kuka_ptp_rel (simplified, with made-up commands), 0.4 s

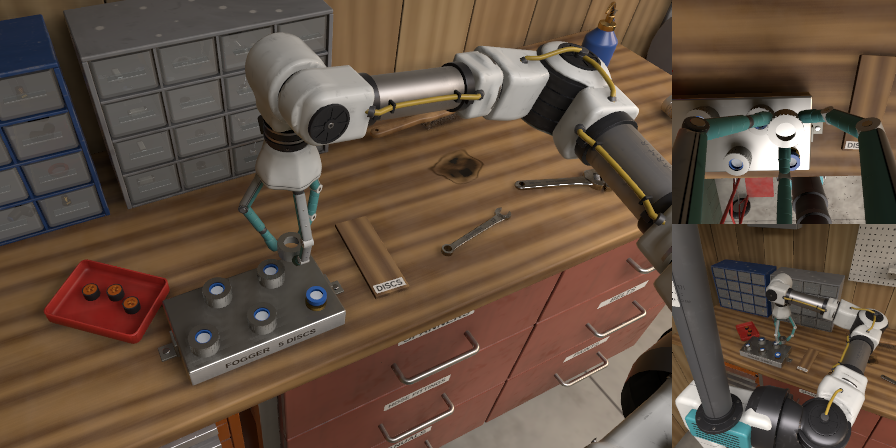R joints 101 21 -82 105 97 -98 -146, 554 29 90, 1 0 -100, -63 -77 -1, 35, tips 0 -22 199, 21 13 199, -21 13 199. Torso joints 280. Camera 64 313 725, 56 -42 -72, -57 -82 4

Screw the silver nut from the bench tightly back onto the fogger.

PTP_REL {A1 -1.51, A2 1.46, A3 0.61, A4 9.81, A5 0.03, A6 0.44, A7 -4.67}
GRIP(20.2)
